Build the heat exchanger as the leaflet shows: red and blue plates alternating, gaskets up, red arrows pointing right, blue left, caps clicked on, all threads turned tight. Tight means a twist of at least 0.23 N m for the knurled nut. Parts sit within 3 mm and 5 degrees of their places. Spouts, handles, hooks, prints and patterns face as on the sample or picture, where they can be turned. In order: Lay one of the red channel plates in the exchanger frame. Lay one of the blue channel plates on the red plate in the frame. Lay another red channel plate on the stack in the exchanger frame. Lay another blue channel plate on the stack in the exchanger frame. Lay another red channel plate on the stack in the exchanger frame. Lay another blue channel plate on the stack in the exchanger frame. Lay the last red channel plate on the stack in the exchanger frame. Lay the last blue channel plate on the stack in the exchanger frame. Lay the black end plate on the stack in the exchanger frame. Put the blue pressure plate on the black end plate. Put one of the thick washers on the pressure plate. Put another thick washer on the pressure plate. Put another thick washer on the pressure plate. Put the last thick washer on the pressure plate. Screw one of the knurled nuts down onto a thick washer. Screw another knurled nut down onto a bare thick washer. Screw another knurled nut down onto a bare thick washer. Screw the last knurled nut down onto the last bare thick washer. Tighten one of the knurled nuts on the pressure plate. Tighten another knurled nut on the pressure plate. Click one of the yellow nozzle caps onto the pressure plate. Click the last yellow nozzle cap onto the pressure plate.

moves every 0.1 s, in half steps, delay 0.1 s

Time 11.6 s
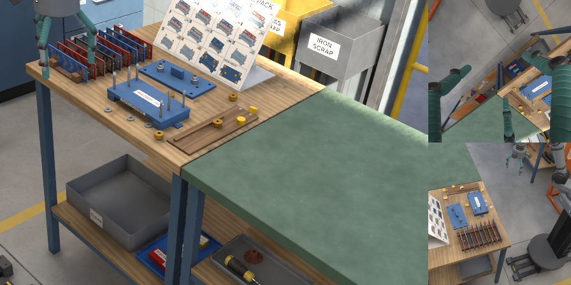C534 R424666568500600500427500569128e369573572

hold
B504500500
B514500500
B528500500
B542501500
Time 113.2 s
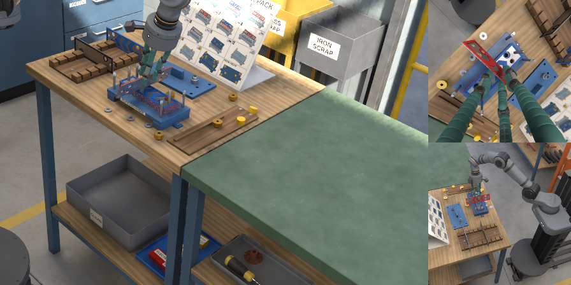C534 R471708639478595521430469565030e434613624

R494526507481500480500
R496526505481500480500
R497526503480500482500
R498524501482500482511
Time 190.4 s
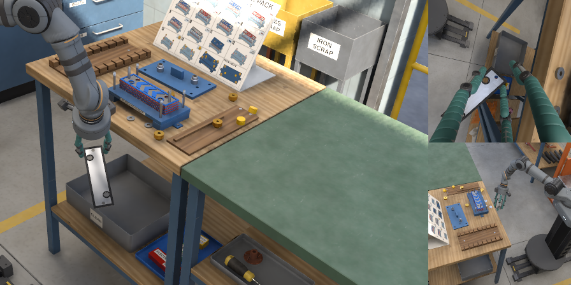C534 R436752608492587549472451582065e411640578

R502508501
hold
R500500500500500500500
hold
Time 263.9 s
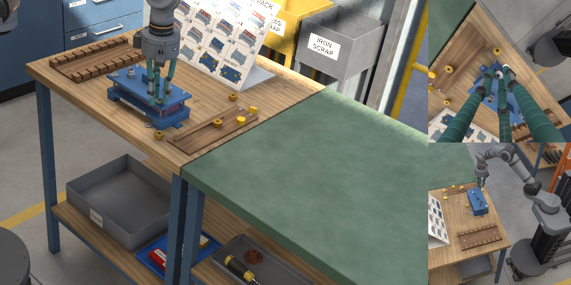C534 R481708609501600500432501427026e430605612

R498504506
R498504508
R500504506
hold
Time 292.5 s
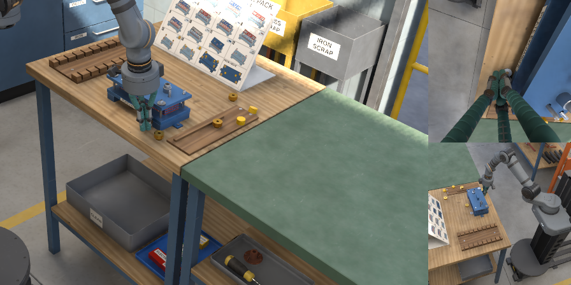C534 R472731607509599510471493595002e432612608

R480508482
R482506482499502504500
R488498486
R492492491
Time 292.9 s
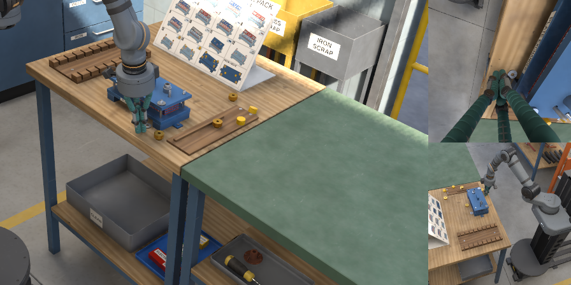C534 R470731604509599509471494595002e430611607

hold
hold
hold
hold
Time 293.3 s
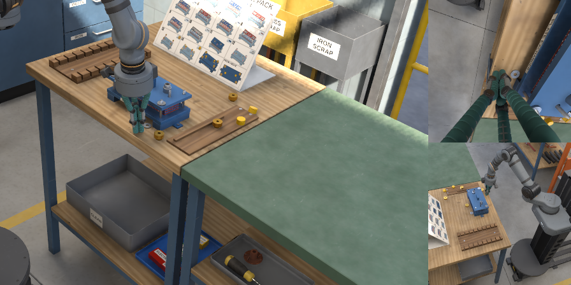C534 R469730603508599509471494596002e430610606

R502492501
R501484502498500501500
R502474509494500505500
R504468514494500507536
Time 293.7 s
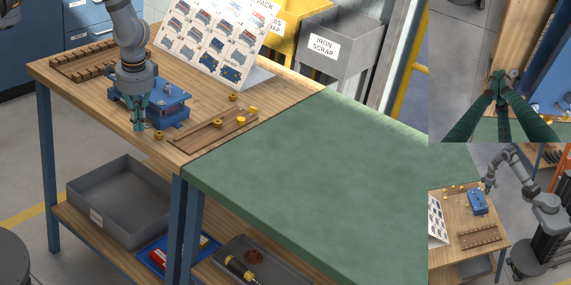C534 R469729603508599509471494596002e429609607

R506476516491500508500
R506492516491500508500
R505508512494500507500
R503516505494500505500
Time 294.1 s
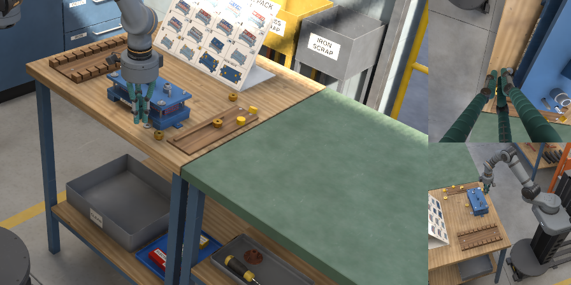C534 R470724607503600503471498596016e429607613

R501516502497500503500
R499512502
hold
hold
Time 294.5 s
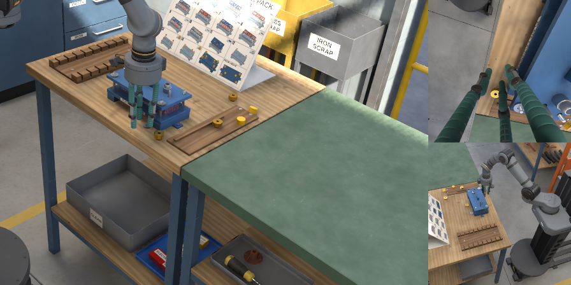C534 R470727608500600500471500596038e431610614

hold
hold
hold
R500486500
R500470500500500500537
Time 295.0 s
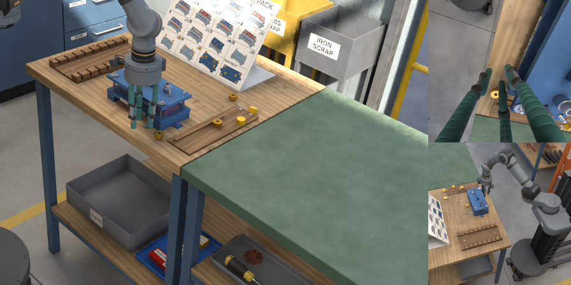C534 R470727608500600501471500596038e431610614

R500446500
R500430500
R500430500
R500446500
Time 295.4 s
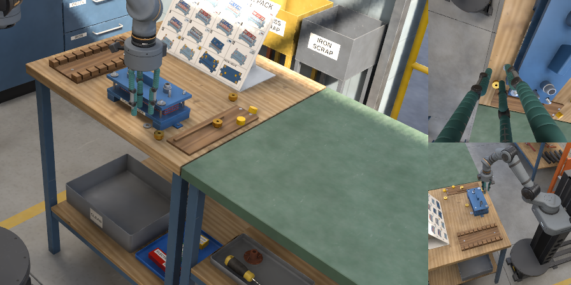C534 R470714608501600500471500596038e426604615

R502470501
R501490498
R501500498
hold
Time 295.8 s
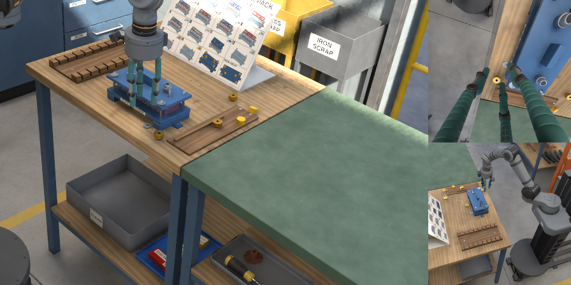C534 R470708607500600501471500596054e423600615

hold
hold
hold
hold
R499508502
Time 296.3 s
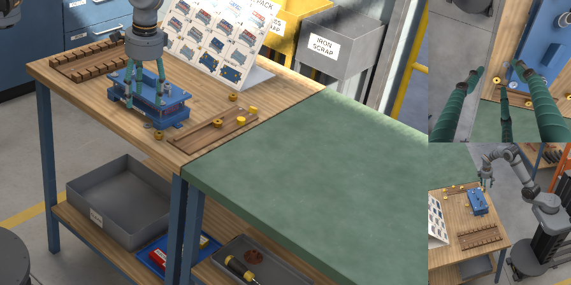C534 R470708607500600501471500596075e423600615

R499516502500500500461
R501530502501500498500
R503542503503500497500
R503552505503500497500
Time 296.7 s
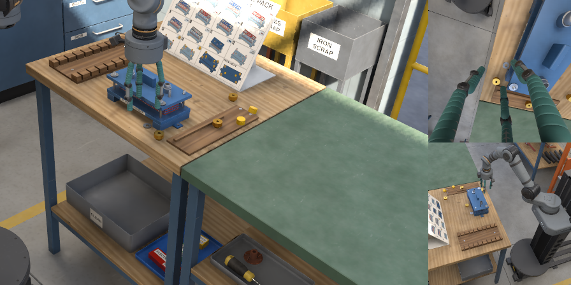C534 R470712608501600501471500596069e425602615

R503554503503498497500
R503548505503498497500
R503538505
R501524502
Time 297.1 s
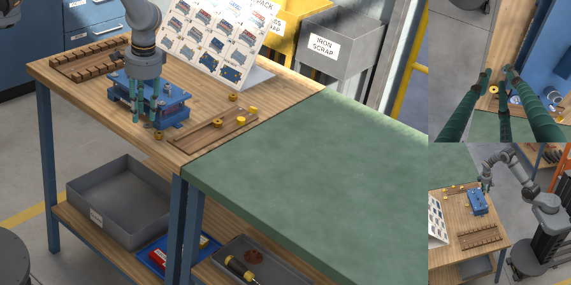C534 R471723609503600503471498596036e429607614

R502510501501500498500
R500504500
hold
hold
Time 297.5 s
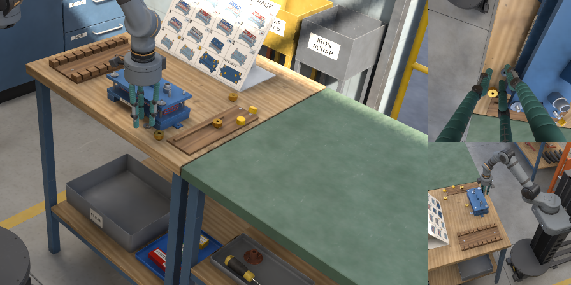C534 R471727609503600504470498596036e431609614

hold
hold
R500502500500500500497
R501506502
R503508503
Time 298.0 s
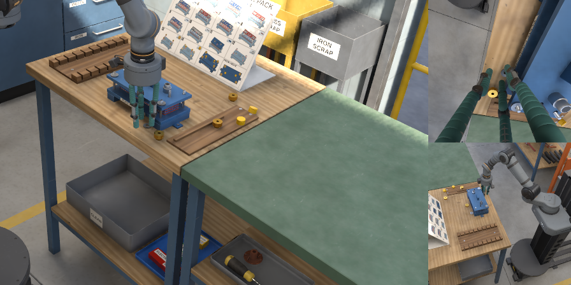C534 R471727609504600504470498596035e431609614

R503510503
R502510501
R502510501
R502510501500502500500
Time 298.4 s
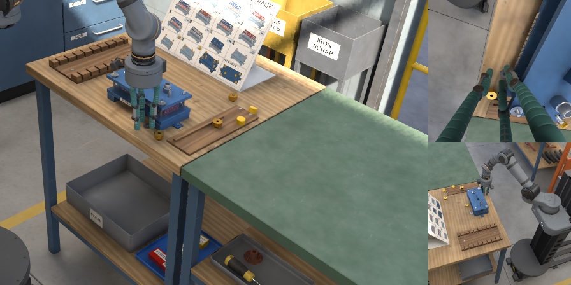C534 R472729609503600504471497596033e432611614

R499512502
R500512500
R500500500
hold
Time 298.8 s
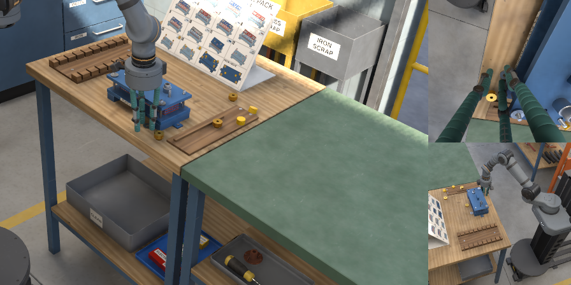C534 R472731610503600503471498596033e433612614

hold
hold
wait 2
R500500500500500500484
hold
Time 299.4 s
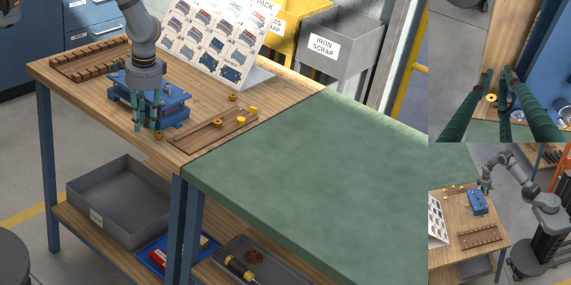C534 R472731610503600504471498596033e433612614

R500502500
hold
hold
hold
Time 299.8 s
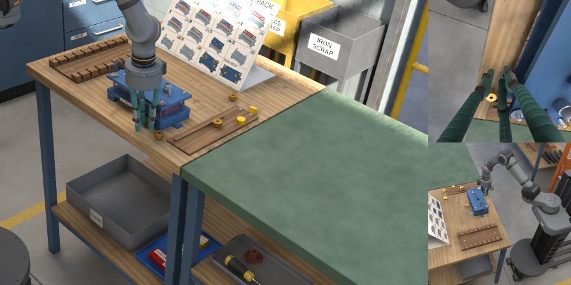C534 R472731610504600504471498596027e433612614

hold
hold
R500490500
R499476498
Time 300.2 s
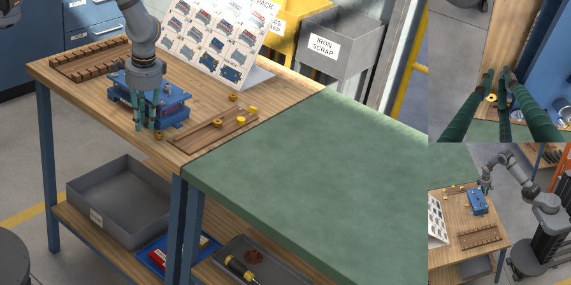C534 R472731610503600504471497596027e433612614

R499454498
R499434498
R499418498
R501412498
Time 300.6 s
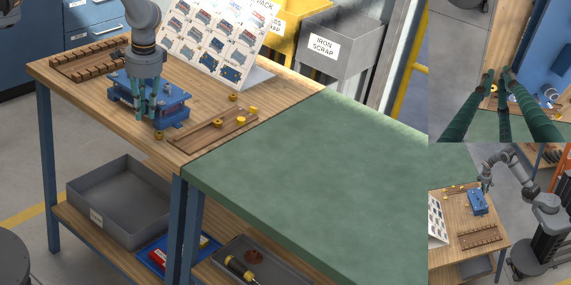C534 R472719609504600504471498596026e428606614

R515420507500498500500
R534436519499496502500
R561462533499496502500
R584482546500494500500
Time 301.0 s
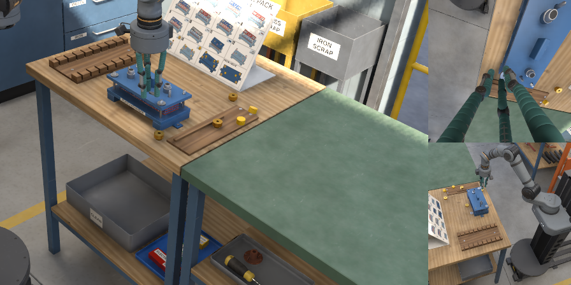C534 R476703612503600503470498595026e423600616

R593498551500492500500
R593504551501492498500
R582508546501494496500
R566510537501496496500
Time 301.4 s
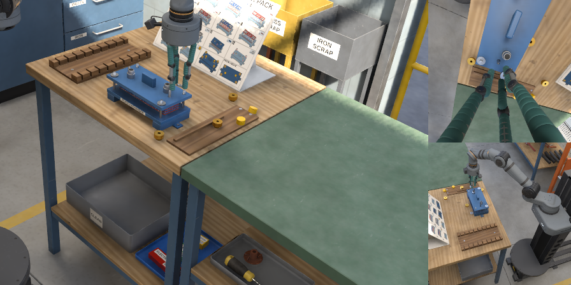C534 R496702623502600504465497593026e435613620

R541510523
R520508510501498498500
hold
hold
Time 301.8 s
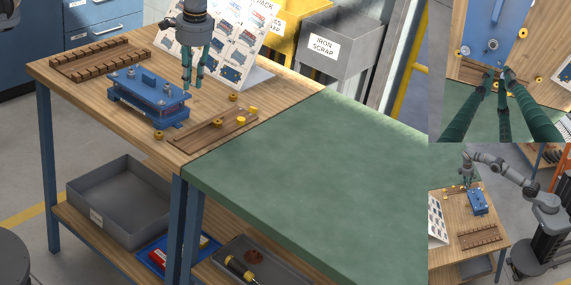C534 R503703627503600504463498593026e442627622

hold
R501502502
hold
R500500500
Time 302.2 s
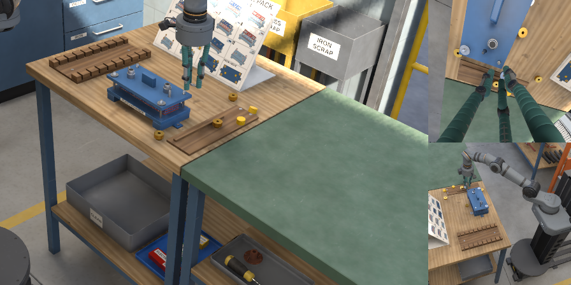C534 R503703627503600504463498593026e442627622

hold
hold
hold
R498502501
R494504500
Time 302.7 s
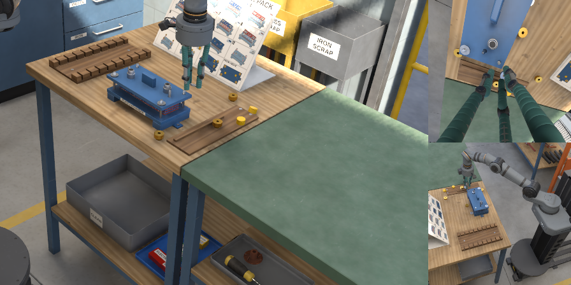C534 R503703627503600504463498593026e442627622

R490504499
R490502497
R490502497
R490504499
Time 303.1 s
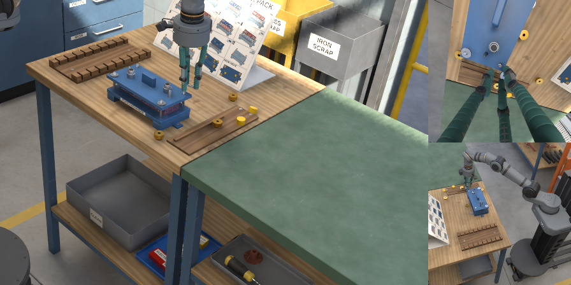C534 R501704627503600504463498593026e441624623

R490506499
R490504499
R490504499
R490504499
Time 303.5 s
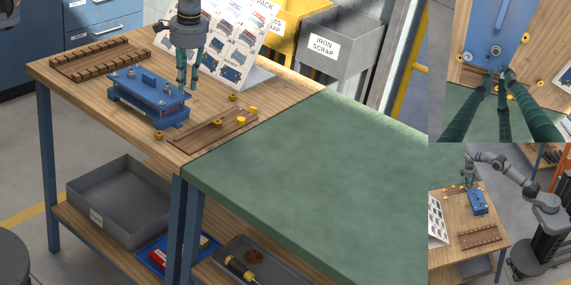C534 R499705627504600504463498593026e439621623

R492504498
R492504498
R492506500
R494506500
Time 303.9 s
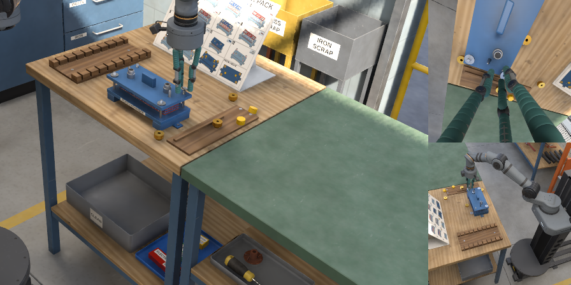C534 R497706626503600504463498593026e438618623

R496508499
R498510499
R498510499
R498510499
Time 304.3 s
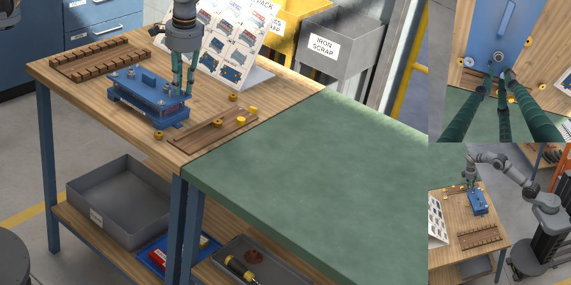C534 R496708626504600504463498593026e438618623

R500510500
R500510500499500502510
R500506500500500500509
hold
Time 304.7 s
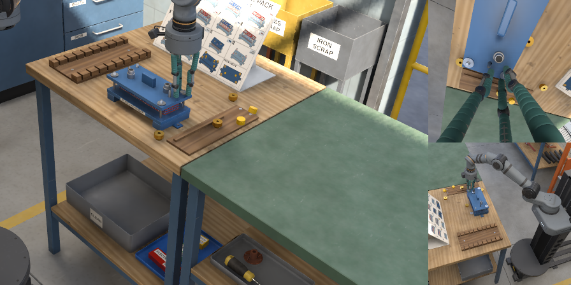C534 R496710626503600504463498593029e438619623

hold
hold
hold
R500492500
R500478500
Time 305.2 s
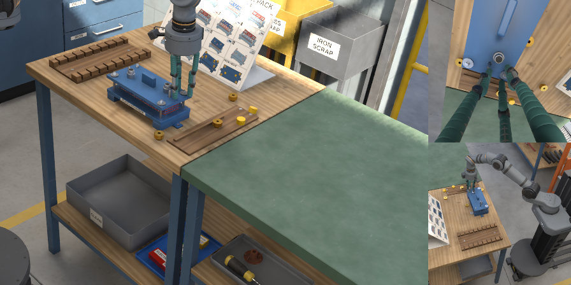C534 R496710626503600504463498593036e438619623

R499458498499506502500
R496444501499514502500
R489444516499528502500
R481454534499542504500
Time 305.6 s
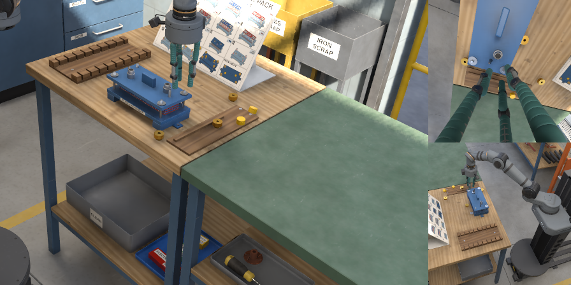C534 R496700627503600504470498595036e436616623

R469478560496554505500
R461500580496562505500
R454516597494566505500
R450524604494568505500
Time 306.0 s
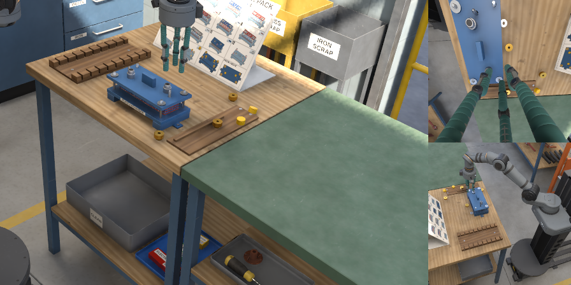C534 R488697641501600501513499599036e432610633

R450528604494566505500
R452534596495562503500
R460546576496550501500
R471558556498538501500
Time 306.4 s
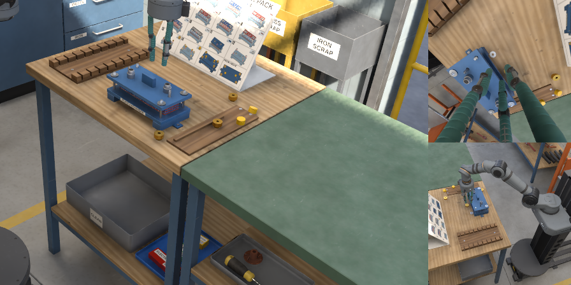C534 R477704663497600497557504582036e427610650

R483572530498522501500
R490580512500510500500
R496570501
R497554497
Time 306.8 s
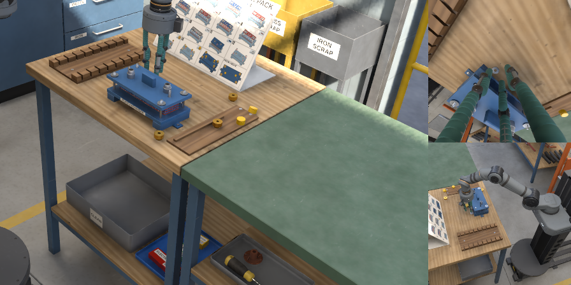C534 R474720668496600496568506573036e427616657

R499534498
R500518500
R500506500
hold
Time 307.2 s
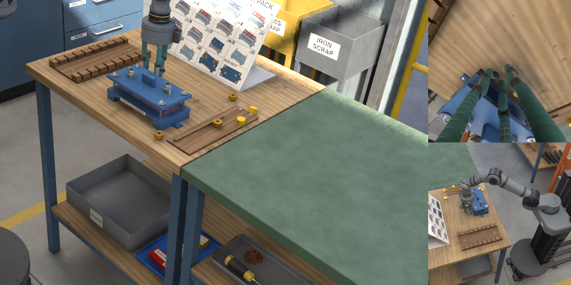C534 R474727668496600497568505573036e429621657

hold
hold
hold
R500502500500500500497
R499504498
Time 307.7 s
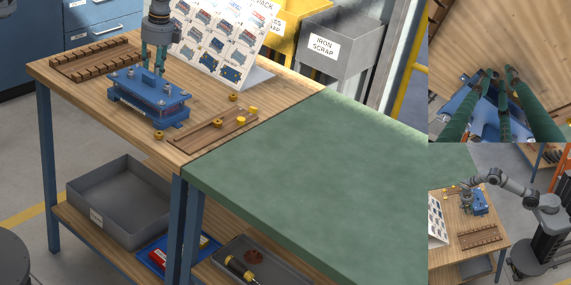C534 R473727668497600497568505573036e429620657

R497506495
R495508494
R495508494
R497508495
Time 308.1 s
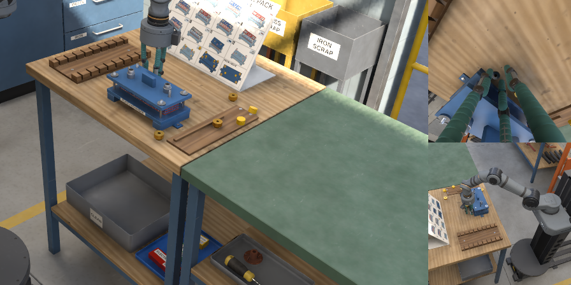C534 R473728667496600497568505573033e429621657

R499508496
R499508498
R498510499
R500510500
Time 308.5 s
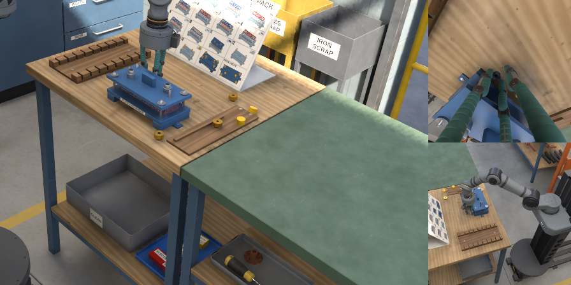C534 R472730666497600497568505573033e430621657

R500510500
R500500500
hold
hold
